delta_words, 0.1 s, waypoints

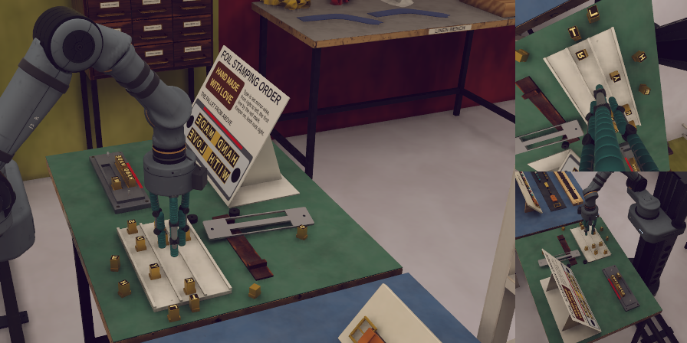R -155 795 1184, 0 100 1, -72 0 -69, 31. Base. Camera 853, 1 47 88, 100 -2 0

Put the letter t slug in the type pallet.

R right 17 near 32 tipnear 1 cw 7 B500501500
